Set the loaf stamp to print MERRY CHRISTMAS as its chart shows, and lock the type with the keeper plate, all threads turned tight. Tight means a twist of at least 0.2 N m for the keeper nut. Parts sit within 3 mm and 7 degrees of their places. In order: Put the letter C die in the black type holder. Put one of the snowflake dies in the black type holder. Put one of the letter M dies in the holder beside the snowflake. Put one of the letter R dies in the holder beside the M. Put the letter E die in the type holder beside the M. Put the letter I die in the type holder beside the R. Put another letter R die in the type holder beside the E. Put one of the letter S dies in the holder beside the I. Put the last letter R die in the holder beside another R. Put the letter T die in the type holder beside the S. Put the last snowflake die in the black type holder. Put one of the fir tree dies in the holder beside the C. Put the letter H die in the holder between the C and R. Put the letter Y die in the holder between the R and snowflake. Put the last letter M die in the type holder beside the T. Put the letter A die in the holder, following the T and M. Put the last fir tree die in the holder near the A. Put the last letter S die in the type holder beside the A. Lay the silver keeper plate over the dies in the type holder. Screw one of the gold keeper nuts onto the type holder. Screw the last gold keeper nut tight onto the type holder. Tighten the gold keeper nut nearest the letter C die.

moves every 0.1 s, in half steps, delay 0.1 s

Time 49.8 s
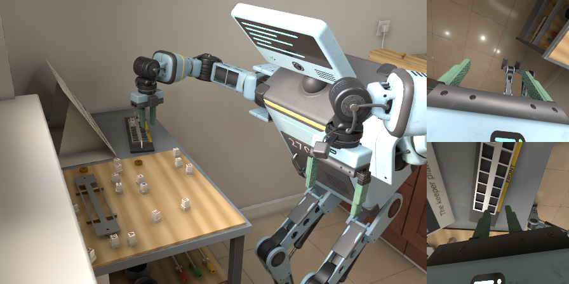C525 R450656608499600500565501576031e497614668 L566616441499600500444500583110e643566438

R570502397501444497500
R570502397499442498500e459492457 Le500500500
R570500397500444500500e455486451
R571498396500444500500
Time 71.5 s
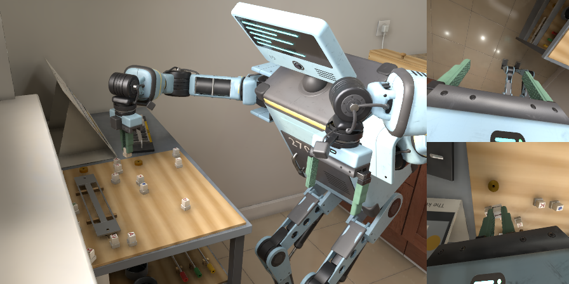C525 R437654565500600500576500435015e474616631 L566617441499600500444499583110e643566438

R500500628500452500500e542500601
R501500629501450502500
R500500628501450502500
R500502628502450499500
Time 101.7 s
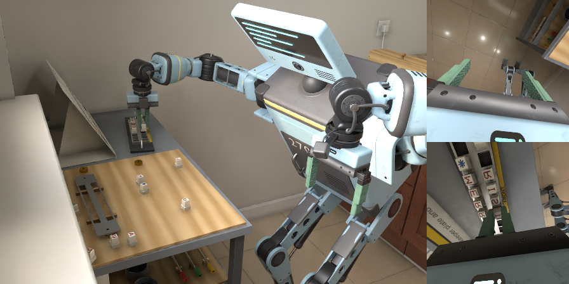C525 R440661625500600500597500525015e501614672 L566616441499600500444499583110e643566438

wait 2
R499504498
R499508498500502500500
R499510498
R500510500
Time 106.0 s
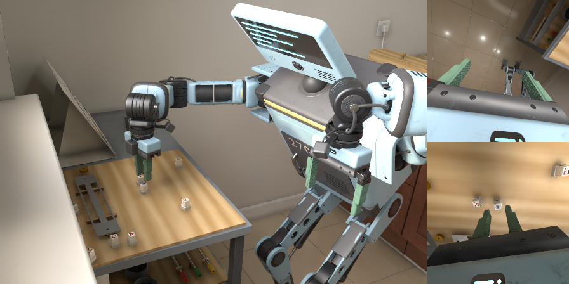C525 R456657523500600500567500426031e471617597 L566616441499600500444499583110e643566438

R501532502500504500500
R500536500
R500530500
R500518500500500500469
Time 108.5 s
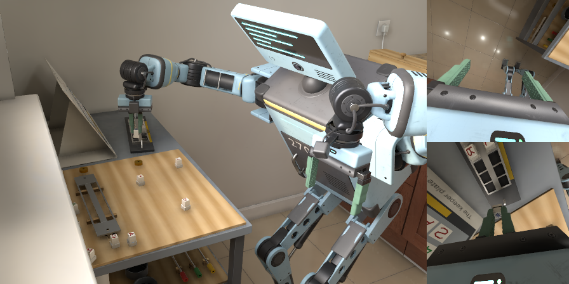C525 R437654602500600500599500513015e488616658 L566616441499600500444499583110e643566438

R483516567500476500500
R491526534501486502500
R496530512
R499524503
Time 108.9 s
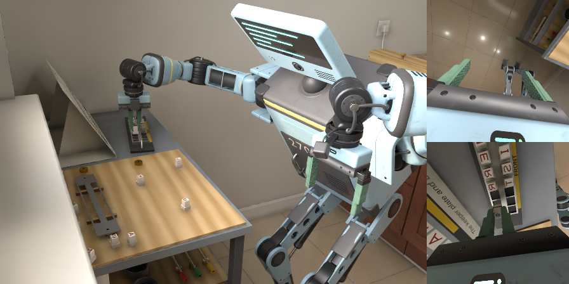C525 R435659611500600500597500525015e492616663 L566616441499600500444499583110e643566438

R500514500
R500508500
hold
hold
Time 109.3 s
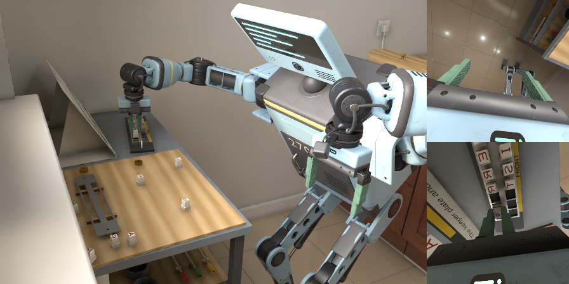C525 R435661612500600500597500525015e492616663 L566616441499600500444499583110e643566438

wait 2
R498504501
R498508501
R500512500
R500512500
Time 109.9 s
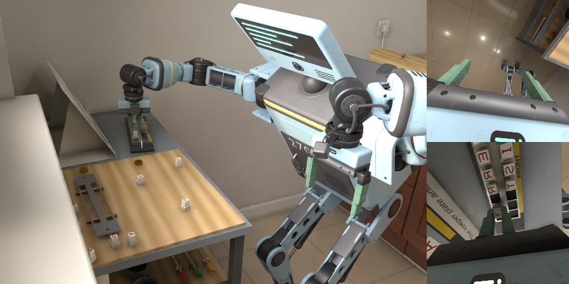C525 R435663612500600500597500525015e492617663 L566616441499600500444499583110e643566438

R500510500
R500510500
hold
hold
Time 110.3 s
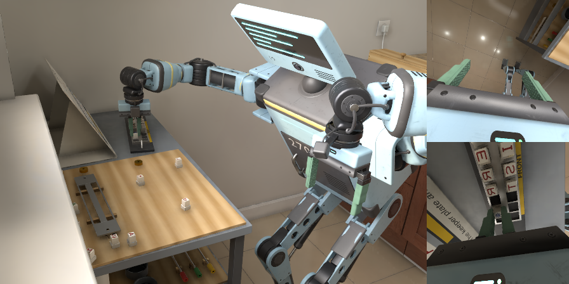C525 R435665612500600500597500525015e492617663 L566616441499600500444499583110e643566438

R500502500500500500510
R500502500500500500509
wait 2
R500498500
R500490500
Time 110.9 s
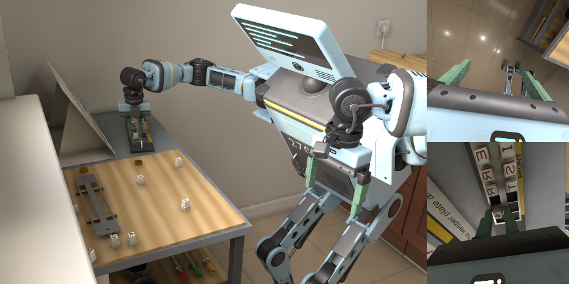C525 R435665612500600500597500525024e492617663 L566616441499600500444499583110e643566438

R500476500
R502452496
R510438489500500500507
R524444471
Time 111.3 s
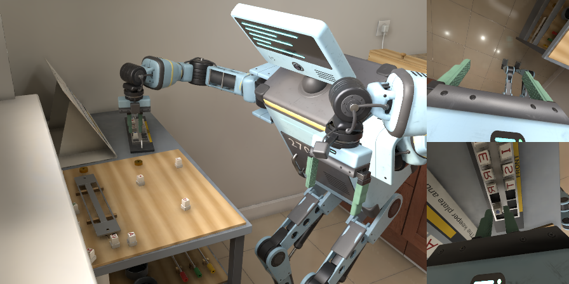C525 R435657611499600500597501525025e492616662 L566616441499600500444499583110e643566438

R537462450e488488489
R547482440
R545494441
R534500457501500497500
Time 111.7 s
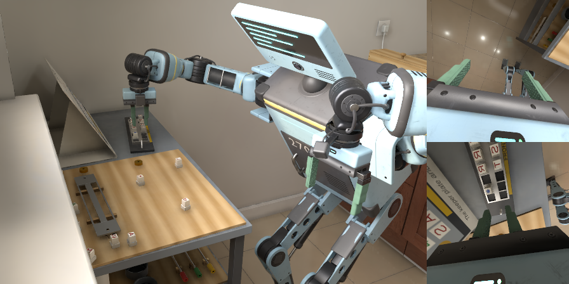C525 R444650601499600500597501525031e489614660 L566616441499600500444500583110e643566438

R518500477
hold
R502500499
hold
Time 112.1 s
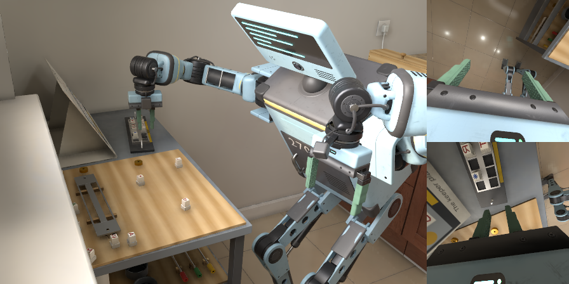C525 R447650596500600500597500525031e488615658 L566616441499600500444500583110e643566438

hold
B502500501
B511502509
B526505521
B540507532
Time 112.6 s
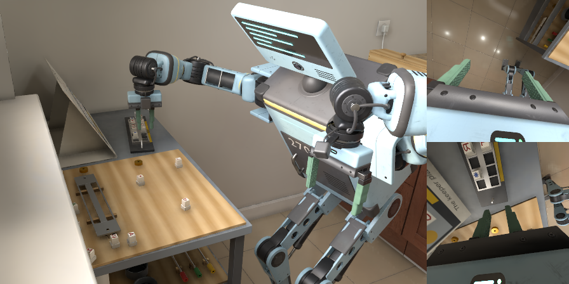C525 R445650592500600500596500526031e482615652 L566616439499600500442500582110e643566435

B547508537
B545508536
B534506528
B517503514
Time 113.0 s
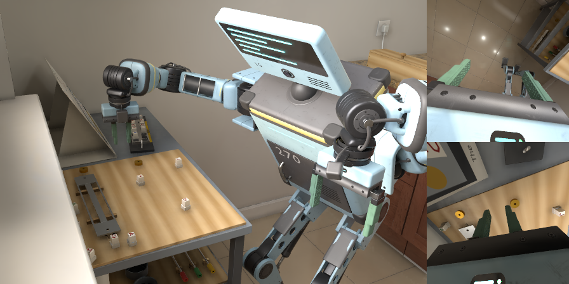C525 R429651559501600500593499537031e461615625 L565617420499600500434499575110e643566426

hold
hold
hold
hold
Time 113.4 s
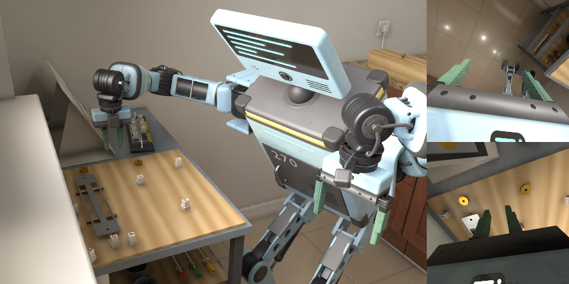C525 R428650556500600500593500538031e460615623 L566616418499600500433499574110e643566426

hold
hold
hold
R500508500
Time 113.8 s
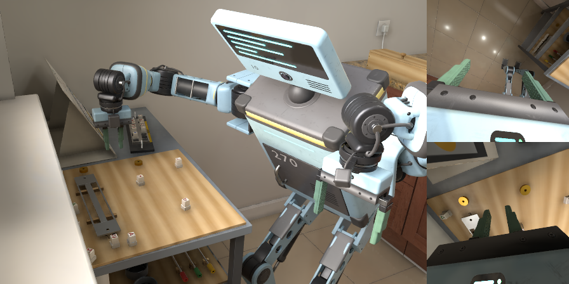C525 R428650556500600500593500538031e460615623 L566616418499600500433499574110e643566426

R499516498
R498524494
R496524486499498503500
R491516463499492503500
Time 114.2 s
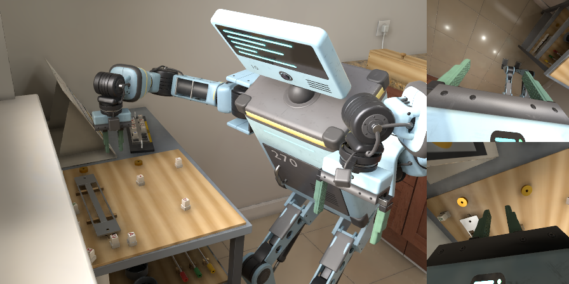C525 R427654555500600500593500538031e460616623 L566616418499600500433499574110e643566426

R485506439500488504500
R479500418499486506500
R477498408497486507500
R477500403498484508500
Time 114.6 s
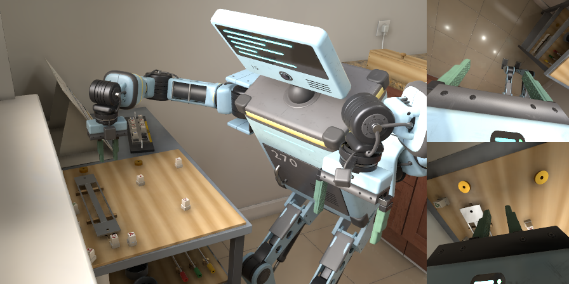C525 R424656541497600499589503546031e453617609 L566616418499600500433500574110e643566426

R477500403498484508500
R477500403498484508500e481492417
R477500403498484508500e486492414
R477498403498484508500
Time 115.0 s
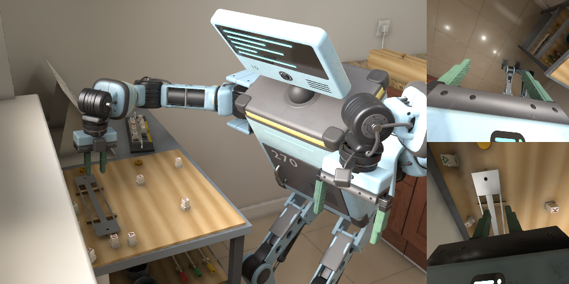C525 R419656520491600498582509557031e449616590 L566616418499600500433500574110e643566426

R478500405497484507500
R479504414497484507500
R483508428497488507500
R490506454496492505500
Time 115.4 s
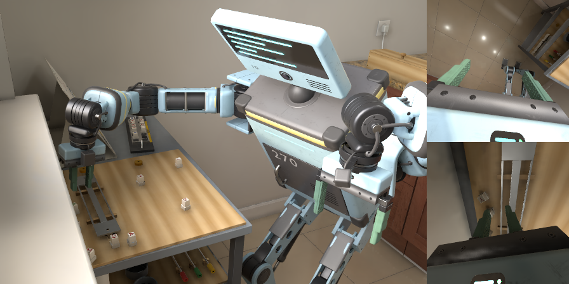C525 R415656500487599495574513566031e449616572 L566616418499600500433500574110e643566426

R493504478
R496502493
hold
hold
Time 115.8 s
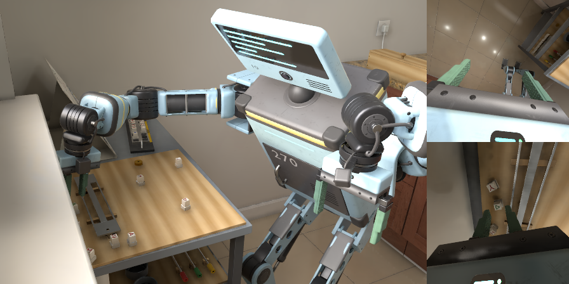C525 R413657495486599493573515567031e449616570 L566616418499600500433500574110e643566426

R500500500
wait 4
R498512501
R498522501500498500500
R496532500
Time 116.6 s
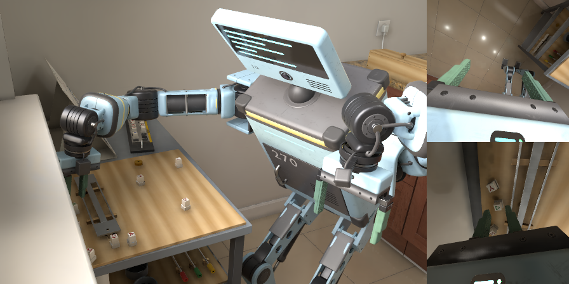C525 R413659495486599493572515568031e449617570 L566616418499600500433499574110e643566426

R494536499
R494532499
R496520498500500500469
hold
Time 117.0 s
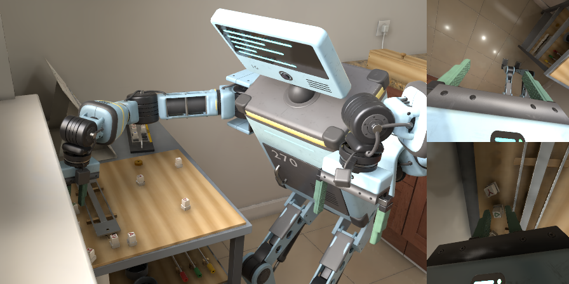C525 R412666495486599493572515568026e449620570 L566616418499600500433499574110e643566426

hold
hold
hold
R500494500
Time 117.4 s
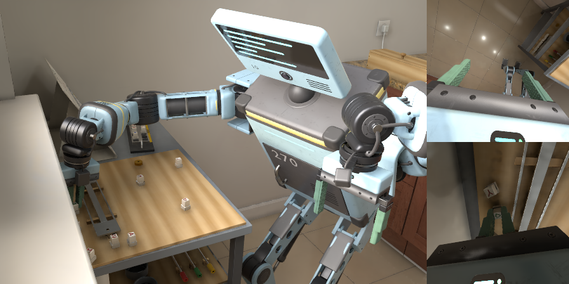C525 R412666495486599493572515568015e449620570 L566616418499600500433499574110e643566426

R500480500
R502458503500504500500
R506444513500508500500
R513454532502522499500
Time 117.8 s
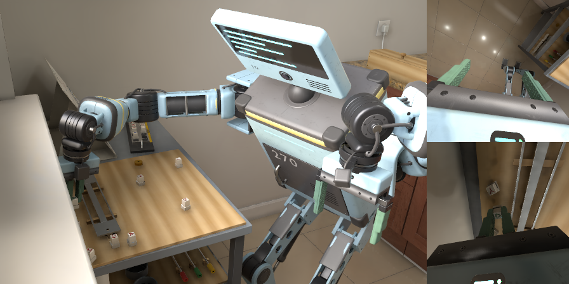C525 R413658496486599493574515566015e449617570 L566616418499600500433499574110e643566426

R523474554502536499500
R530488573501550497500
R536496586501558497500
R535500594502562496500
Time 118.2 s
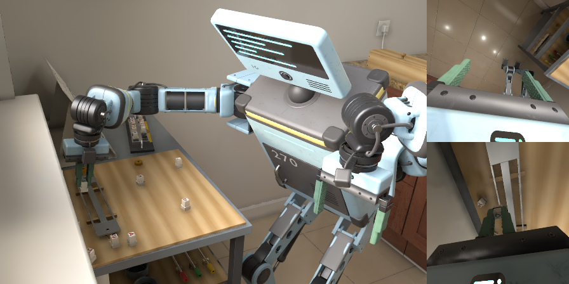C525 R419654511485599499592514536015e448617584 L566616418499600500433499574110e643566426

R534502595501564494500
R531502594500564496500e511496578
R529502595501564497500
R529500595500564496500
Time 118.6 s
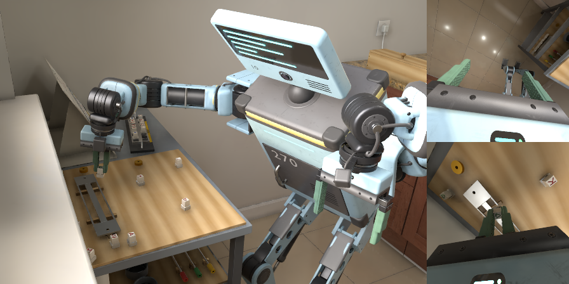C525 R425654531488599506599513490015e451617601 L566616418499600500433499574110e643566426

R527500594500564496500
R523502597500564496500
R521502598500562496500
R519500597498562497500
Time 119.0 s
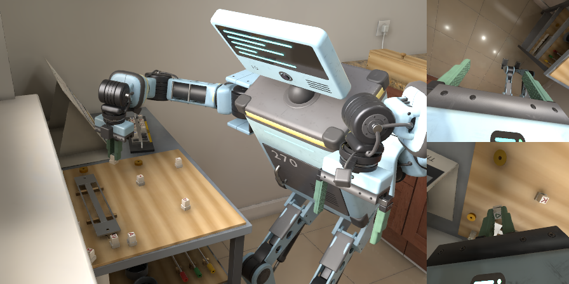C525 R431654552494599509583510445015e458616619 L566616418499600500433499574110e643566426

R518500595498564497500
R515500595498564497500
R510500595499562498500
R509500596499562498500
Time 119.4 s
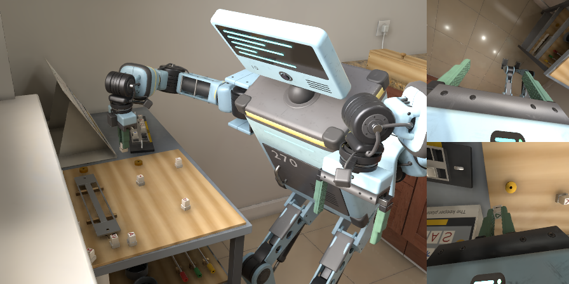C525 R433654573500600509548508413015e469614636 L566616418499600500433499574110e643566426

R506500596499562498500
R503500595497562499500
R500500594497562499500e563492550
R499500595497562499500e560496543
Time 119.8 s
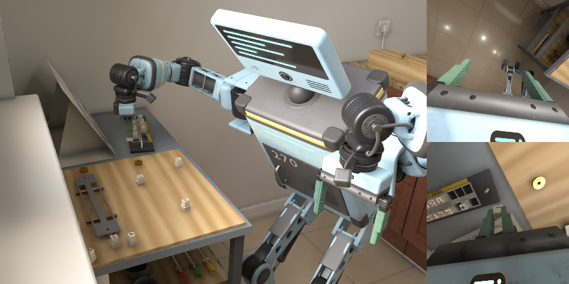C525 R434654594504600506502506400015e483611648 L566616418499600500433499574110e643566426

R496500595497562499500e556496536
R494500596497562499500
R489498595498562501500
R486500594498562501500
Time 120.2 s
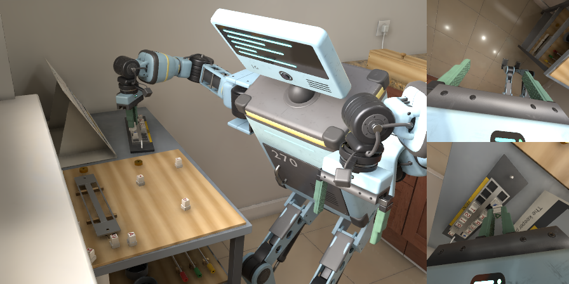C525 R433654615506600501456504410015e494610655 L566616418499600500433499574110e643566426

R486500594498562501500e537500517
R483500593499562503500e529502512
R479500591499562503500e519496507
R478500589499562503500e512496504
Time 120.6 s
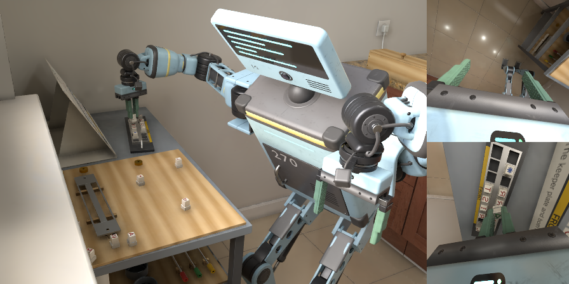C525 R429654635504600497420502440015e500609658 L566617418499600500433499574110e643566426

R478500585499558503500e504502502
R483508570499546503500
R486516549499532503500
R492526524500516500500
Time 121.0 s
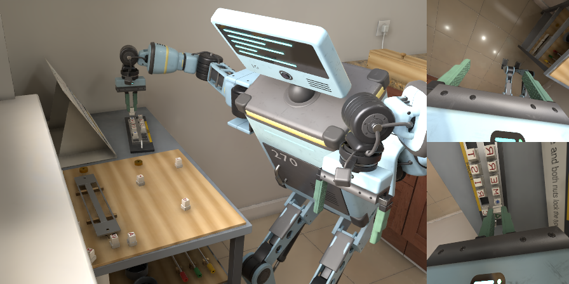C525 R425656651501600496404500472015e501610658 L566616418499600500433499574110e643566426

R495530508500506500500
R498524501
R500514500
R502506499
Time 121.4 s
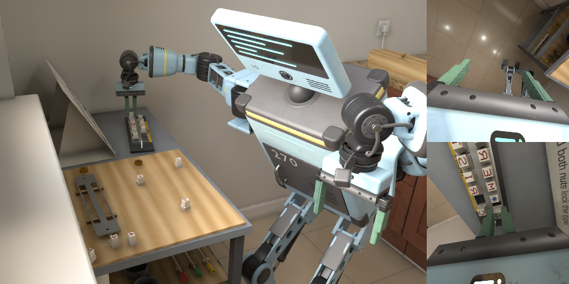C525 R424661652501600496403500475015e501610658 L566616418499600500433499574110e643566426

hold
R500500500
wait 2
R501500497500502500500
R503500493500504500500
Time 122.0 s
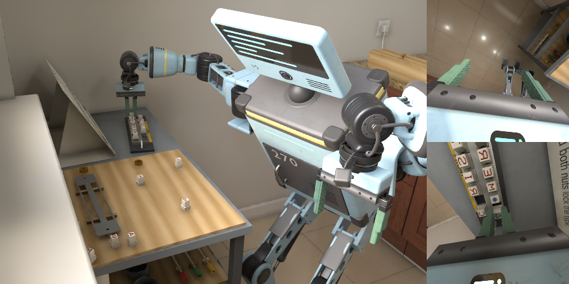C525 R424661652501600496403500475015e501610658 L566616418499600500433499574110e643566426

R501504494500504500500
R499508498
R500510500
R500510500
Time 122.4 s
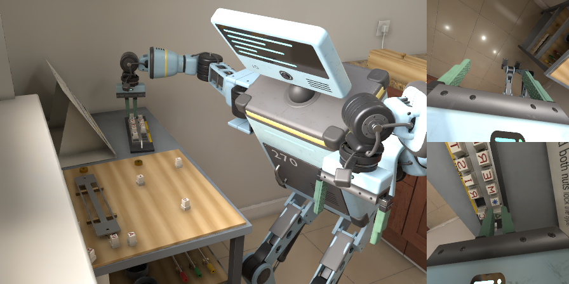C525 R424662651501600496403500477015e501610658 L566616418499600500433499574110e643566426

R500512500
R498514501
R498510501
hold
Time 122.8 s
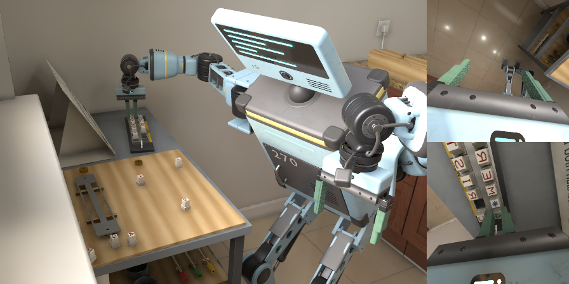C525 R425665651501600495403500477015e501610658 L566616418499600500433499574110e643566426

hold
R498502501500500500510
R498502501500500500509
hold
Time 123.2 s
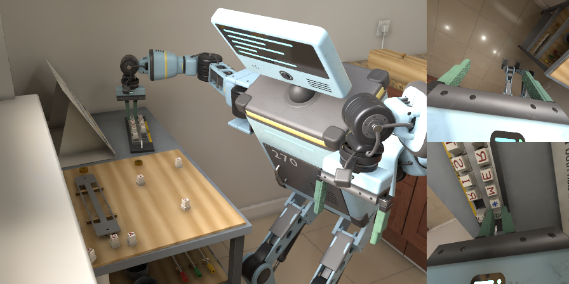C525 R424665651501600495403500477025e501610658 L566616418499600500433499574110e643566426

hold
hold
R502494499
R502484499
R501470494500498500500e497502499
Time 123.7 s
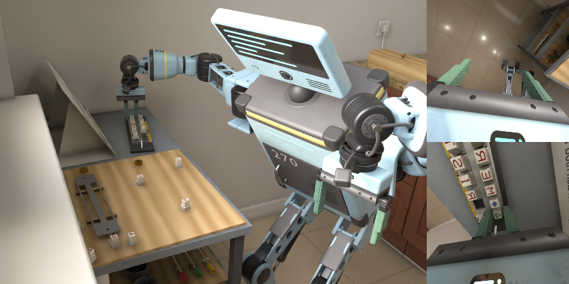C525 R425664651501600496403500477024e501610658 L566616418499600500433499574110e643566426

R501454487500494500507e499498498
R505456464502484499500e496498498
R509472433503470498500e491498496
R512488403503458498500e481500493
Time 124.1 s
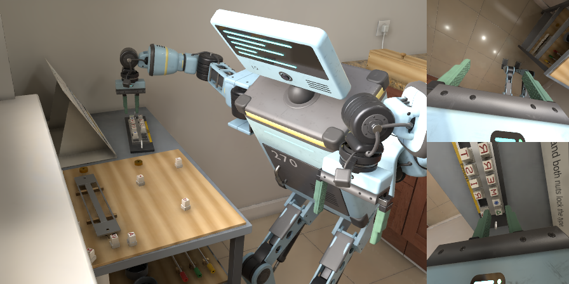C525 R425655645502600497405500468031e500610658 L566616418499600500433499574110e643566426

R515498384502448496500e477502491
R515500377502444496500e467504485
R512500377503444498500e453506478
R511502375503444498500e443506470
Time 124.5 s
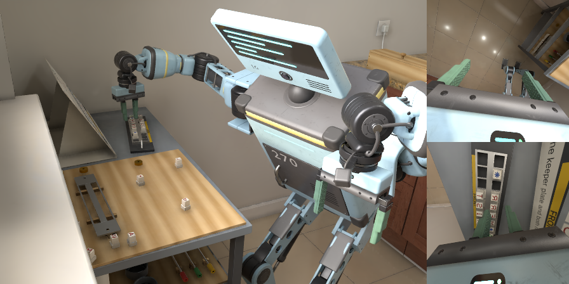C525 R429655620505600500424504435031e493610655 L566616418499600500433500574110e643566426

R508500374503444498500e432510460
R508502374505446497500
R504500375504446500500
R502500376504444500500
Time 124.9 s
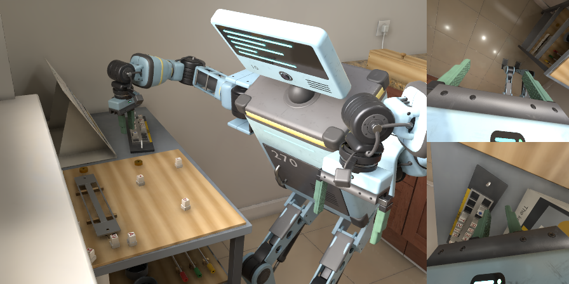C525 R431655593505600506458507410031e477613644 L566616418499600500433500574110e643566426

R501500374503444501500
R499500375503444501500
R496500375506444501500
R495500373504444502500
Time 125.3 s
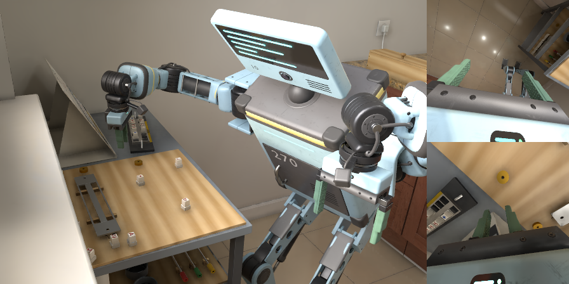C525 R431655565501599510500510401031e461616625 L566616418499600500433500574110e643566426

R493500372504444502500e445506395
R491500373504446502500
R489500374502446503500e464488390
R488502373502444503500e474478391
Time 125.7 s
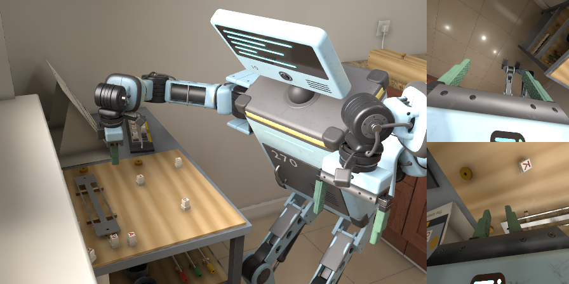C525 R430655537495599513540514409031e451616601 L566616418499600500433500574110e643566426

R485498372500444504500e483472390
R484498373502444506500e491478388
R482500374502444506500e500486391
R479502374500444504500
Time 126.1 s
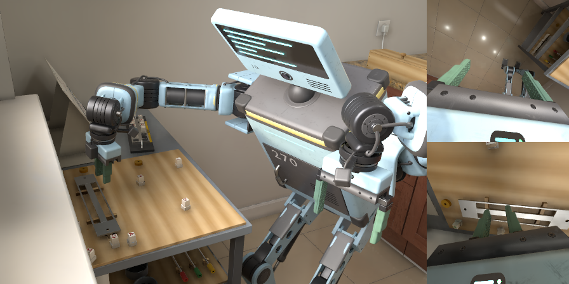C525 R427655509487599511574517435031e449612575 L566617418499600500433500574110e643566426

R478500372499444506500
R479506381499448506500
R479510395499456506500
R484512425498468504500
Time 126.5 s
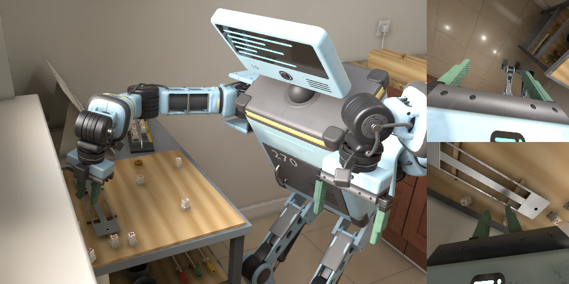C525 R423656483481598505593519469031e454611552 L566616418499600500433500574110e643566426

R488510458497480502500
R492506484
R498502497498498501500
hold
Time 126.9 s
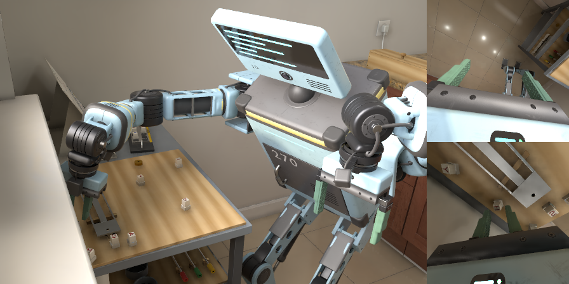C525 R421657474480598501596520481031e456611547 L566616418499600500433500574110e643566426

hold
R498502501
R496510500500502500500
R494520502500504500500
